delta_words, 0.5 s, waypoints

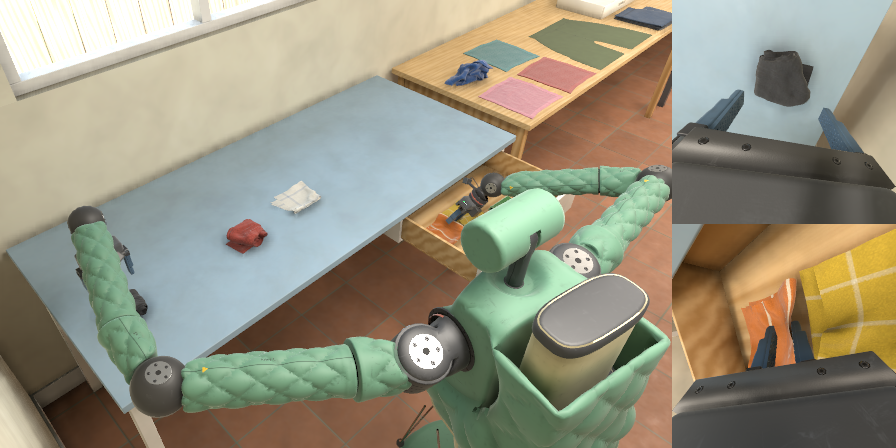R 422 1334 1540, -60 80 1, 64 47 61, 22. L -627 1090 1017, 0 100 1, -73 1 -68, 105. Base. Camera 2031, -1 66 75, 100 1 0

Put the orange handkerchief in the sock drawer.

R right 20 up 34 near 9 tipaway 7 ccw 10 tipright 7 open 12 L right 0 B500500500
